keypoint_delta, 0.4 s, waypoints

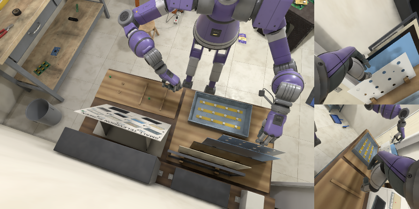R 19 887 452, -9 95 -30, 94 -1 -34, 17, tips 17 24 106, 17 69 107, 7 44 74, -10 41 66. L 396 806 159, -12 93 -35, 35 37 86, 14, tips 15 -32 124, 23 -61 125, 6 -61 125, -10 -40 66. Camera 1853, -6 92 38, 100 7 0

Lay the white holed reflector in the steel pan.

R496498500496500502504500499t500501500i500500500m500500499r500500499 L496498499498499494501501502t500500500i500501500m500500500r500500500
